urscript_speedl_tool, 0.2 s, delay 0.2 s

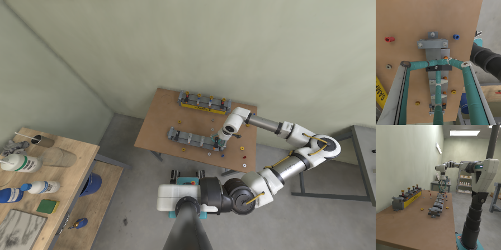R 207 931 289, -7 100 -3, -70 -7 -71, 13, tips 0 -8 197, 5 -1 197, -22 12 199. Base. Camera 1029, 0 91 41, 100 1 0

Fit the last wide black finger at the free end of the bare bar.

speedl(in_tool([0.000, 0.000, 0.000, 0.00, 0.00, 0.00]), a=5)
rq_move(255)
set_thumb([0.000, 0.000, 0.000])
set_index([0.000, 0.000, 0.000])
set_middle([0.000, 0.000, 0.000])
set_base([0.000, 0.000, 0.00])
